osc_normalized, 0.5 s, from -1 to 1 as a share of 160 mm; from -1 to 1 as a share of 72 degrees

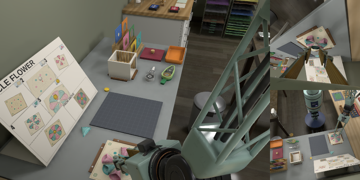R 796 172 70, 55 -46 -69, 64 77 0, 38. Camera 656 559 666, 22 -75 -62, -96 -28 1

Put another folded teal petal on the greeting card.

[-0.077, 0.114, -0.019, 0.033, 0.030, -0.061, 0.63]
